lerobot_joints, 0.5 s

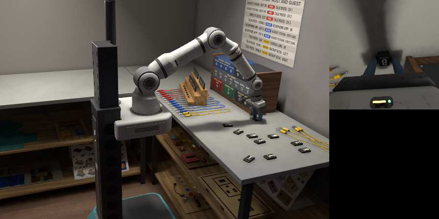R joints 5 55 84 3 27 -7, 732 -52 16, 25 0 -97, 1 100 1, 44. Torso joints 519. Base. Camera -491 -1542 796, 36 85 -38, 92 -38 3
{"j1.pos": 4.8, "j2.pos": 54.9, "j3.pos": 84.3, "j4.pos": 3.0, "j5.pos": 26.7, "j6.pos": -6.6, "grip.pos": 40, "t1.pos": 518.7, "forward.pos": 0.0, "left.pos": 0.0, "turn_left.pos": 0.0}

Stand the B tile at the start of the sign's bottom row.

{"j1.pos": 4.8, "j2.pos": 55.3, "j3.pos": 84.1, "j4.pos": 2.7, "j5.pos": 26.5, "j6.pos": -6.2, "grip.pos": 20, "t1.pos": 518.7, "forward.pos": 0.0, "left.pos": 0.0, "turn_left.pos": 0.0}
